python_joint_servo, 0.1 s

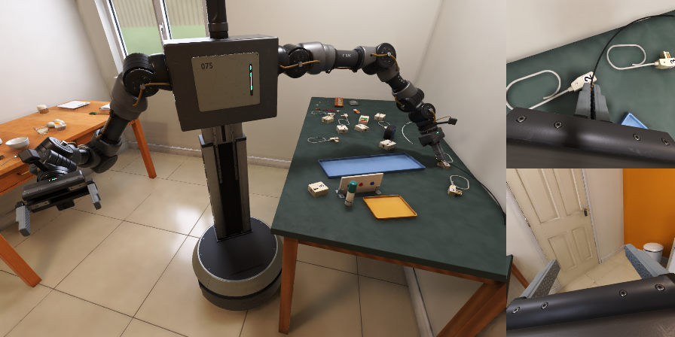R joints -20 36 44 129 -46 -3 -123, 454 -440 258, 94 34 -7, 34 -94 3, 110. L joints -3 91 -60 59 11 19 -69, 334 867 44, 60 20 -78, 32 -95 0, 4. Torso joints 757. Base. Camera 914 -172 588, -80 25 -55, 32 95 -3
right.servo_j([-0.349, 0.620, 0.765, 2.252, -0.802, -0.044, -2.139])
right.gripper.move(0.110)
left.servo_j([-0.048, 1.582, -1.054, 1.033, 0.193, 0.339, -1.205])
left.gripper.move(0.004)
torso.move(0.757)
base.move(0.000, 0.000, 0.000)

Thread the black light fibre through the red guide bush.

left.servo_j([-0.051, 1.581, -1.056, 1.019, 0.194, 0.340, -1.192])
left.gripper.move(0.006)
